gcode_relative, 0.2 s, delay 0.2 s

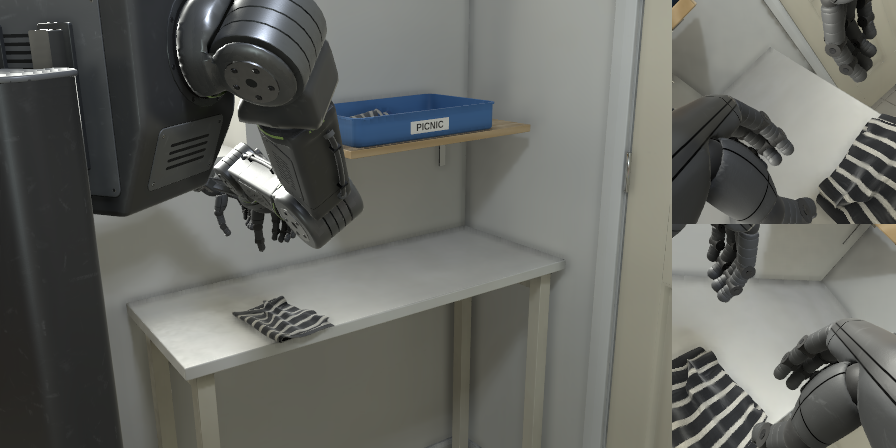R 576 92 999, 10 9 -99, 99 -11 9, 38, tips 12 14 104, 18 64 105, 3 65 105, -11 65 102, -23 66 92. L 630 192 1000, 3 -13 -99, -74 67 -11, 37, tips 13 -15 104, 18 -65 105, 3 -65 105, -11 -65 102, -24 -66 92. Base. Camera -571 -566 1420, 87 39 -29, 40 -91 -3

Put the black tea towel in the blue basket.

T1 G91 G1 X0.0 Y-0.3 Z-20.0 A0.0 B0.0 C0.0 S37.4
T2 G91 G1 X-0.4 Y-0.1 Z-19.5 A0.0 B0.0 C0.0 S37.6
